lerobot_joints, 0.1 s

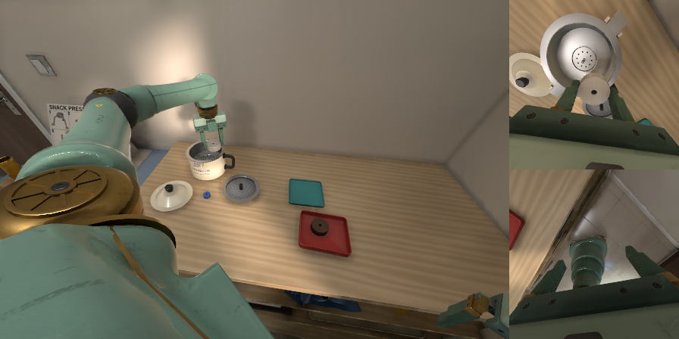R joints 104 41 -103 122 -117 96 -130, 382 -152 190, 0 0 -100, 0 -100 0, 110. L joints 82 78 -85 65 121 -99 86, 410 638 147, -1 0 -100, 94 -35 -1, 53. Torso joints 383. Base. Head 48 42. Camera 107 62 577, 50 55 -67, 74 -67 0
{"right_j1.pos": 103.8, "right_j2.pos": 41.3, "right_j3.pos": -103.1, "right_j4.pos": 121.9, "right_j5.pos": -117.3, "right_j6.pos": 96.3, "right_j7.pos": -129.5, "right_grip.pos": 100, "left_j1.pos": 81.9, "left_j2.pos": 78.3, "left_j3.pos": -84.7, "left_j4.pos": 64.6, "left_j5.pos": 121.4, "left_j6.pos": -99.2, "left_j7.pos": 85.8, "left_grip.pos": 48, "t1.pos": 382.8, "forward.pos": 0.0, "left.pos": 0.0, "turn_left.pos": 0.0, "pan.pos": 47.9, "tilt.pos": 41.9}

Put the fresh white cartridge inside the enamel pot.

{"right_j1.pos": 103.8, "right_j2.pos": 41.3, "right_j3.pos": -103.1, "right_j4.pos": 121.8, "right_j5.pos": -117.3, "right_j6.pos": 96.3, "right_j7.pos": -129.6, "right_grip.pos": 100, "left_j1.pos": 79.5, "left_j2.pos": 79.0, "left_j3.pos": -84.3, "left_j4.pos": 59.0, "left_j5.pos": 121.4, "left_j6.pos": -96.3, "left_j7.pos": 79.1, "left_grip.pos": 37, "t1.pos": 382.8, "forward.pos": 0.0, "left.pos": 0.0, "turn_left.pos": 0.0, "pan.pos": 47.8, "tilt.pos": 41.9}
